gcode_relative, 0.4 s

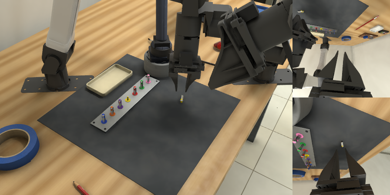R 145 39 40, 33 -6 -94, 18 98 0, 22. L 334 56 208, -17 -77 -62, 91 -37 20, 18. Camera 728 -98 530, -74 6 -67, 7 100 1

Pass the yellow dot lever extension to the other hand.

T1 G91 G1 X-5.4 Y4.6 Z-11.4 A0.1 B-0.8 C-2.9 S22.1
